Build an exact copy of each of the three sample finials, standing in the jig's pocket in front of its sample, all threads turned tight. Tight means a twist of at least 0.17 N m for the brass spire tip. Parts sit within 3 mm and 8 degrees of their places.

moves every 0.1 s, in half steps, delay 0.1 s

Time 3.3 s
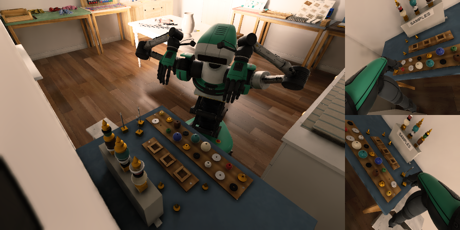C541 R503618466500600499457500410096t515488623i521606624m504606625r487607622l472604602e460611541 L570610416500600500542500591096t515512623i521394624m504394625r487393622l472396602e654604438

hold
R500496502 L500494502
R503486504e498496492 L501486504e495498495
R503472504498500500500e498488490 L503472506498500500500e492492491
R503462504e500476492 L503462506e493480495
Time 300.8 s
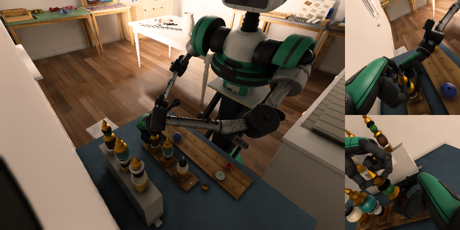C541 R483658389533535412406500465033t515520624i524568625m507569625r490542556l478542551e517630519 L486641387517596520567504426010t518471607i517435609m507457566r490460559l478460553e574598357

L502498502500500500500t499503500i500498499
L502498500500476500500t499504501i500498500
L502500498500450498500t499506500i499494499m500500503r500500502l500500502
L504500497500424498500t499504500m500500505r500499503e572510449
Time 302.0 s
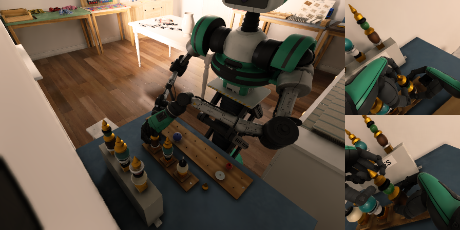C541 R483658389533535412406500465033t515520624i524568625m506569625r490542556l478542551e517630519 L486641386481596519577503564021t517478606i517428608m507457574r491460566l478460559e589607352

L498498502498400498500
L500500502498430498500e447506551
L502500500497464496500
hold
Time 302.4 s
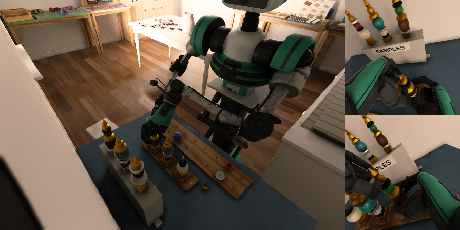C541 R483658389533535412406500465033t516521624i524569625m506569625r490543556l478542551e517630519 L486641386473596506535504594021t517478606i517428608m507457574r491460566l479461560e578610362

hold
hold
hold
L500502502t500495500i500505500
L500504500
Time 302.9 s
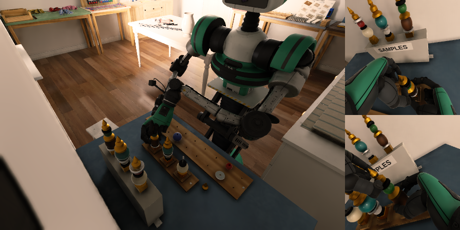C541 R483658389533535412406500465033t516521624i524569625m506569625r490543556l478542551e517630519 L486641386474596506534504594020t517478606i517428608m507457574r491460566l479461560e578610362

Li501505500
Li501505500
Lt501499500i501505500
L500500500500504500500t501498500i500502500
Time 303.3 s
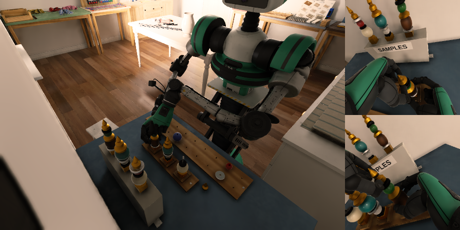C541 R483658389533535412406500465033t516521624i524569625m506569625r490543556l478542551e517630519 L486642386474597506534504594012t517473606i518435608m507457574r491460566l479461560e578610362

L500500500500518500500t500501500
L500500500500538500500t500496498i501504498m500500499r499500498l500500499
Rt501530490 L500500498502574500500t500492497i502509496m500500497r500500497l500500497
L500500498502606502500t501489495i502512494e568476432
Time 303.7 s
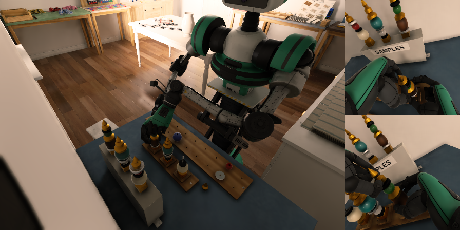C541 R483658389533534412406500465033t516521624i524569625m506569625r490543556l478542551e517630519 L486642386476597510551504586011t517472606i518437607m507457574r490460565l479461559e583609357

L500498498500618502500m500500497r500500497l501500497
L500500500500616502500t501488496i502513495m500500497r500500497l501499498
L496500501502608502500m500500497l501499498
L496500501502600502500m500500497r500500497l500500498
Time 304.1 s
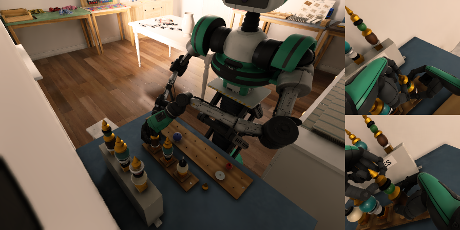C541 R483658389533535412406500465033t515520624i524568625m506569625r490543556l478542551e517630519 L486642387491597523597503525010t518471606i518437608m507457569r490460562l479460556e592602347

L496500501502594502500t500489495i502513494m500500497l500500498
L496500501502596502500
L494500501502600502500m500500497r500499497l500499498
L494500503502592502500t500494497i501507497m500500499r500500499l500500499
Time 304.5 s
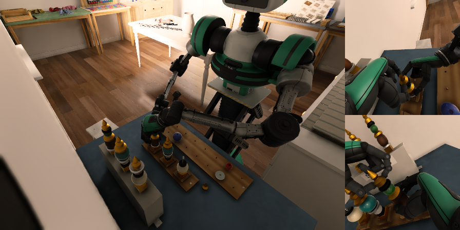C541 R483658389533535412406500465033t515520624i524568625m506569625r490543556l478542551e517630519 L486642386508597525591502459009t518471607i518437608m507457566r491460559l479460553e583600351

L497500507502570502500t500501500i500501500m500500501r500500501l500500501
L499498504500544502500i500499500m500500502
Lt500502500i500498500
L502496498500496500500t500503500i500498499
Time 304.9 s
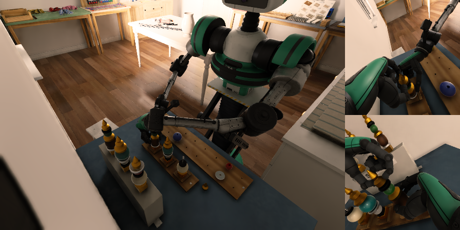C541 R483658389533534412406500465033t515520624i524568625m506569625r490543556l478542551e517630519 L486642387518596520566504425011t518472607i517436609m507457567r491460560l479460554e573597358

L502498498500474500500t500504500i500498499
L502498498500450500500t499507501i499493499m500500503r500500502l500500502
L504502497498424500500t499504500i499494500m500500505r500499503e571510447
L506500497500408500500m500500506r500500504
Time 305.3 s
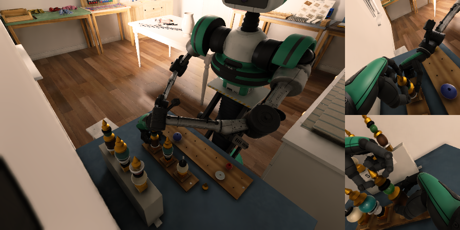C541 R483658389533535412406500465033t515520624i524568625m506569625r490543556l478542551e517630519 L485641387513596523581503442019t517478607i517431608m507457568r491460561l479460555e582599351

L506500501500404500500t500499499r499499503l500500502e564508463
L504498501502406500500r499500502
L503500504502404498500m500500501r500500502l500500502
L502500502500398498500
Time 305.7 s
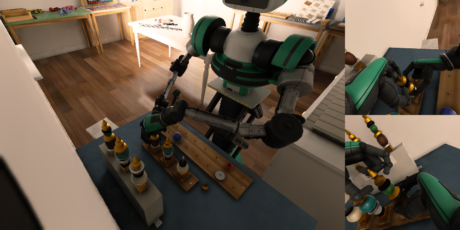C541 R483658389533535412406500465033t515520624i524568625m506569625r490543556l478542551e517630519 L486641386496596526600503503021t517478606i517428608m507457573r490459564l478460557e592601346

L502502502500390500500l500500501
L500500502498382500500
L500500502498380498500t500498500i500502500l501501502
L501500504498400498500t500495500i501505500
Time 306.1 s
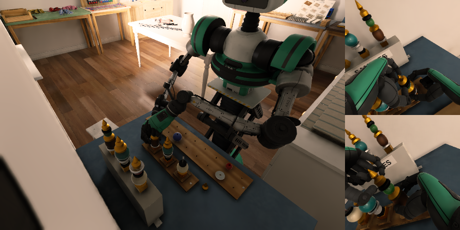C541 R483658389533535412406500465033t515520624i524568625m506569625r490543556l478542551e517630519 L486641386478596517570503572020t517478606i517428608m507457574r490460566l478460558e585608355

L500502502498430498500i501505500e449508551
L502504500499464496500i501505500
Li500505500
Rt503530491m500487496 L502502498500498498500t500499500i500505500
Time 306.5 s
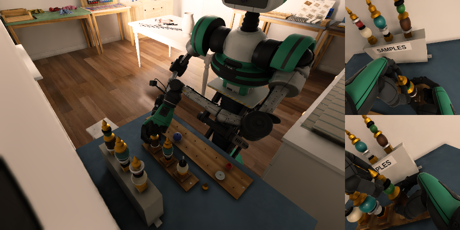C541 R483658389533535412406500465033t515520624i524568625m506569625r490543556l478542551e517630519 L486642386474596506535503594013t517473606i518434608m507457574r490460566l479461560e578609361

L500500500500502500500t501498500i500501500
L500500500500516500500t500498499i500503498l500500499
L500500500500536498500t500493497i501508496m500500497r500500497l500500497
L500502498500572500500t500490495i502512494
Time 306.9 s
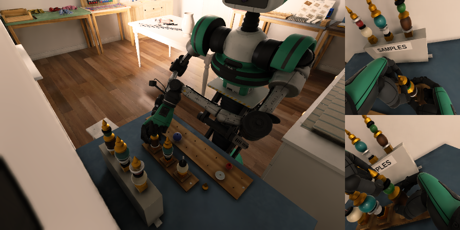C541 R483658389533535412406500465033t515520624i524568625m506569625r490543556l478542551e517630519 L486642386475596508541503591011t517472606i518436608m507457574r490460566l479461559e580609359

L498500498500604500500m500500497l501500497e567476434
L500500498500616502500t501488495i503513494m500500497r500500497l501499497
L500502500500616502500m500500497
L498502500502608502500i502513494m500500497r499500497l500500498
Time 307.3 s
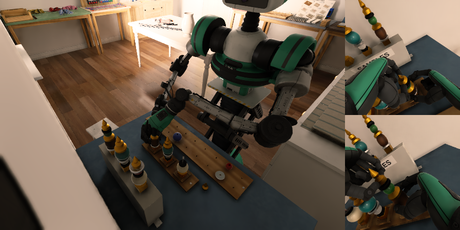C541 R483658389533535412406500465033t515520624i524568625m507569625r490543556l478542551e517630519 L486642386486597521589503545010t518471606i518436608m507457569r491460562l479460555e591604348

L496500501502602502500m500500497r499500497l500500498
L496500499502596502500
L496500501502596502500m500500497r500499497l500499498
L494500503502596502500
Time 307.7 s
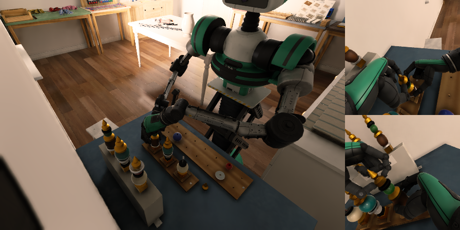C541 R483658389533535412406500465033t515520624i524568625m507569625r490543556l478542551e517630519 L486642386503597525597503477009t518471606i518436608m507457566r490460559l479460553e587599348

L495500505502590502500t500493497i502508497m500500499r500500499
L497500505500572502500t500499500i500502500m500500501r500501501l500501501
L498500502500550502500t500501500i500499500m500500502
L500498502t500502500i500499499
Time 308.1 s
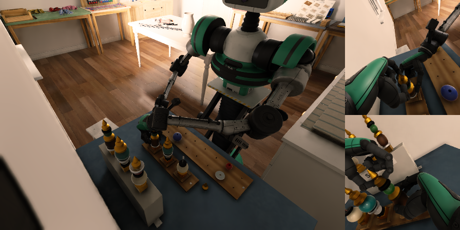C541 R483658389533535412406500465033t515520624i524568625m507569625r490543556l478542551e517630519 L485642387517596521570503429010t518471606i518436608m507457565r490460558l478460553e574597357

L502498500500502500500t500503500i500498499
L502496498500478500500t500503501i500498500
L502498498500456500500t499507501i499493500m500500502r500500502l501500502e548508462
L504500497500428500500t499504500i499495500m500500505r500500503l501501502
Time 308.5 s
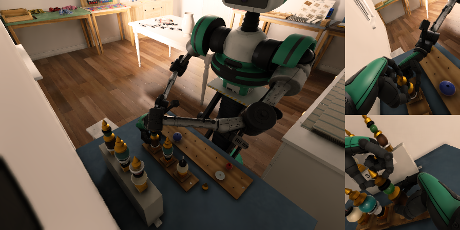C541 R483658389533535412406500465033t515520624i524568625m507569625r490543556l478542551e517630519 L485641387516596522572504431014t518474607i517433608m507457566r490460558l478460553e578598354

L506502497500412498500m500500506r500501503l501502503
L506500499500404500500t499500499m500500505r500500502l500501503e566510463
L504498501500404500500r500500502l500500502
L505498503500404500500m500500502r500500502
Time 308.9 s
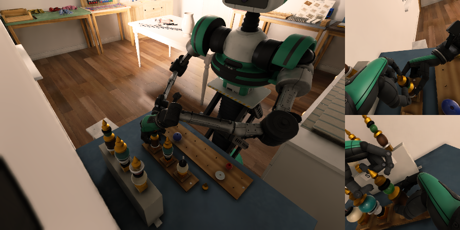C541 R483658389533535412406500465033t515520624i524568625m507569625r490543556l478542551e517630519 L486642386501597526599503484020t517478606i517429608m507457573r490461562l479462557e591600346

L502500502500402498500r500500502l500500502
L500500500500396500500r500500502
L500500502500388500500
L500498502500380500500r500499501l500499501
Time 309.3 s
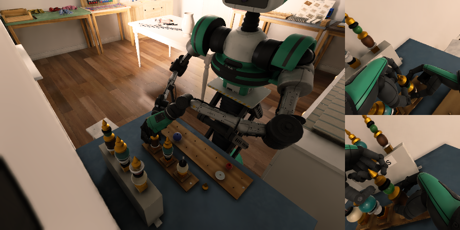C541 R483658389533535412406500465033t516520624i524568625m507569625r490543556l478542551e517630519 L486642386484596521586503551020t517478606i517429608m507457574r490461565l479462559e589605350

L500498502498392498500r500499501
L500500502497420496500e440510557
L502500502497454496500
hold
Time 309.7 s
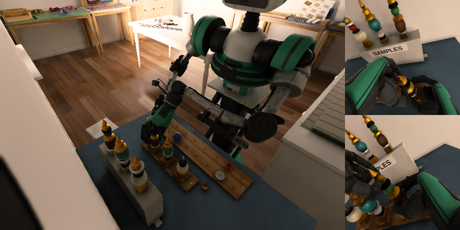C541 R483658389533535412406500465033t516520624i524568625m507569625r490543556l478542551e517630519 L485641386474596507538503592020t517478606i517429608m507457574r490460566l478461560e578608361

hold
hold
hold
L500502500t500497500i500503500
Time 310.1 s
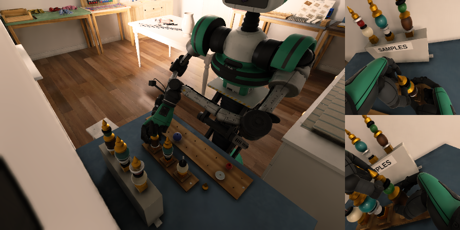C541 R483658389533535412406500465033t516520624i524568625m507569625r490543556l478542551e517630519 L486641386474596506534504594020t517478606i517429608m507457574r490460566l478461560e577608361

Lt501495500i501505500
L500502500i501505500
Li501505500
Lt500498500i500505500
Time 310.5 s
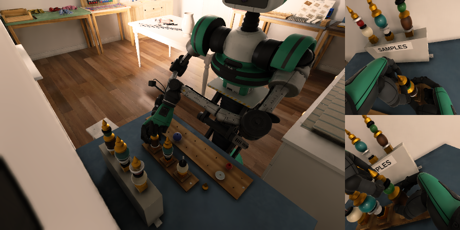C541 R483658389533535412406500465033t516520624i524568625m507569625r490543556l478542551e517630519 L486642386474596506534504594013t517473606i518434608m507457574r490460566l478461560e577608361

L500500500500504500500i500505500
L500500500500518500500t500502500i500501500
L500500498500540500500t500497498i501504497m500500499r500500499l501500499
L500500498500574500500t501491496i502508495m500500497r500500497l501500497
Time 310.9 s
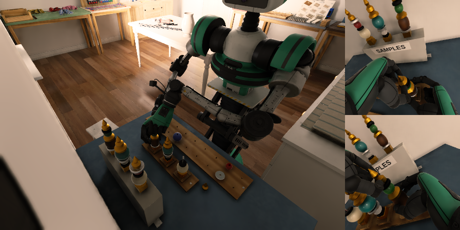C541 R483658389533535412406500465033t516520624i524568625m507569625r490543556l478542551e517630519 L486642386476597509546503589012t517474606i518437608m507457574r490460566l479461559e580608359

L500500498502604502500t501488496i502511495e568476432
L500498498502618502500m500500497r500500497
L500500498502616502500t500488496i502513495m500500497r500500497l501500498
L498500500502606502500t500488495m500500497l501499498
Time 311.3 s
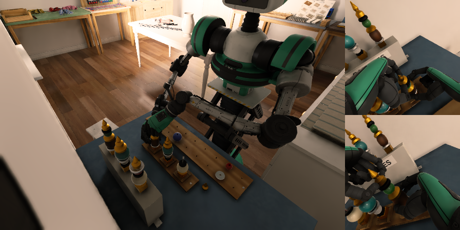C541 R483658389533535412406500465033t515520624i524568625m507569625r490543556l478542551e517630519 L486642386489597523594502534010t518471606i518437607m507457570r490460562l479461556e591602347

L496500501503598504500m500500497r500500497l500500498e497466486
L496500501503594504500m500500497r500500497l500500498
L496500499502594502500
Rm499486495 L496500503502596502500m500500497r500499498l500499498
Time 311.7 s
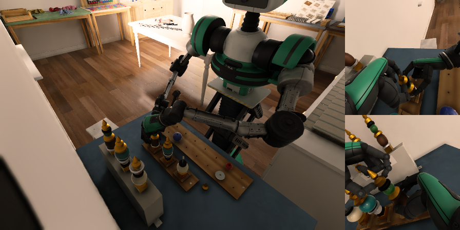C541 R483658389533535412406500465033t515520624i524568625m507569625r490543556l478542551e517630519 L486642386506597525595503469010t518471607i518436608m507457566r491460559l479461554e587598347

L495500505502590502500t500493497i501508496m500500499l500500499
L497500505500572502500t500499499i500502499m500500501r500500501l500500501
L499498504500548502500t500501500i500499500
L500498502500524502500t500502500i500499500
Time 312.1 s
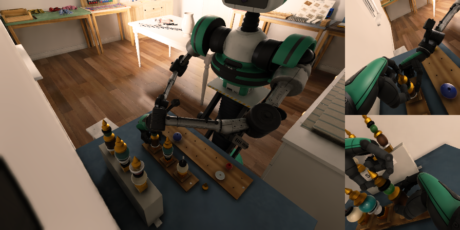C541 R483658389533535412406500465033t515520624i524568625m506569625r490543556l478542551e517630519 L486642387517596521568504427010t518471606i517435608m507457566r491460559l479460554e574596356

L500496500500502500500t500503501i500498500
L502498498498478500500t500503501i500498500
L502498498498456500500t499507500i499493499m500500502r500500502l500500502e547504460
L504500497500430498500t498505500i499495499m500500505r499500503
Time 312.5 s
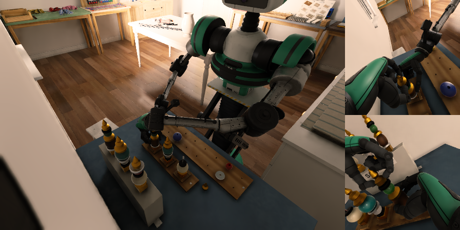C541 R483658389533535412406500465033t516520624i524568625m506569625r490543556l478542551e517630519 L486642387515597522576503435016t518476607i517432608m507457567r491460560l479460554e578597353

L504498497500414500500t499502499m500500506r500500504
L506500499500408500500r500499503l500500502e566514465
L506500501502406500500m499500503r500499503e552528484
L504500501502404500500r500500502l500500502
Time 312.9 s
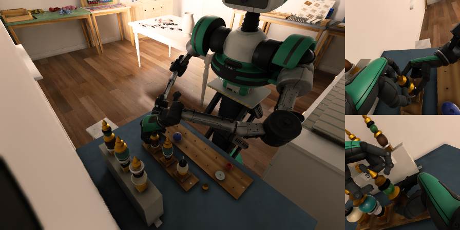C541 R483658389533535412406500465033t516520624i524568625m506569625r490543556l478542551e517630519 L486642386500597526599503490020t517478606i517429608m507457573r491459564l478460557e590599346

L502500502500400500500l500500502
L502500502500394498500r500501501
L500500502500384498500
L500500502498376498500
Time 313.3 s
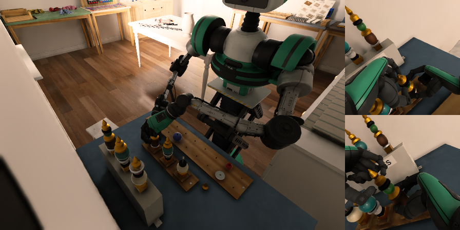C541 R483658389533535412406500465033t516520624i524568625m506569625r490543556l478542551e517630519 L486642386482596520581503559020t517478606i517429608m506457574r490460566l478460559e589605350

L500500502498392498500t500495500i500505500
L500502502498422498500
L502502500498456498500i500505500e464502534
L502502500i500505500
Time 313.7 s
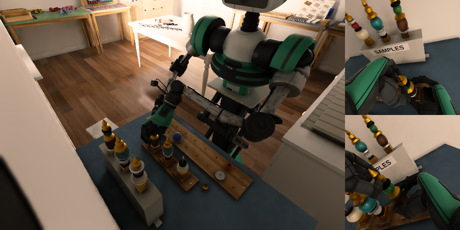C541 R483658389533535412406500465033t516520624i524568625m506569625r490543556l478542551e517630519 L485642386473596507536503593013t517473606i517433608m506457574r490460566l478460559e579610361

Lt500499500i500505500
Lt501498500i501505500
L500500500500510498500t500500499i500502499
L500500500500528498500t500495498i501506497m500499498r500499498l501500499
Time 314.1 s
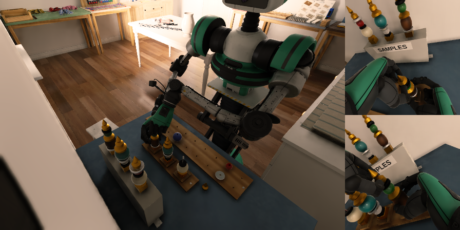C541 R483658389533535412406500465033t516520624i524568625m506569625r490543556l478542551e517630519 L486642386474596506537504593011t518473607i518436608m506457574r490460566l478460559e578609361

L500502498500560500500t501490495i502510494m501500497r500500497l501500497
L500502498502596500500t501489496i502511495m501500497e565480436
L500500498502614500500t501488496i502512495m500500497r500500497
L500500498500616502500m500500497r500500497l500500498
